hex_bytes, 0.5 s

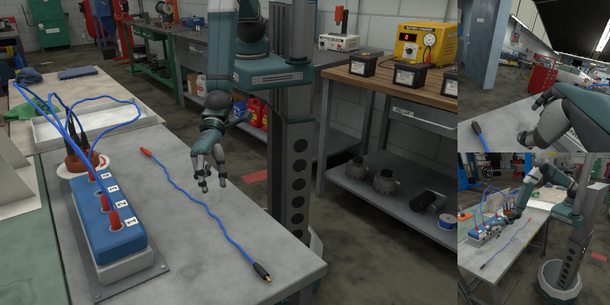R -59 431 689, 18 85 -49, -59 -31 -75, 32, tips 15 14 124, 15 79 126, 7 43 74. Base. Camera 1414, -2 45 89, 100 5 0

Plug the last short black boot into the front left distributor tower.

B19799BAD889B82ABBAAD800800800800800800800800800800800800
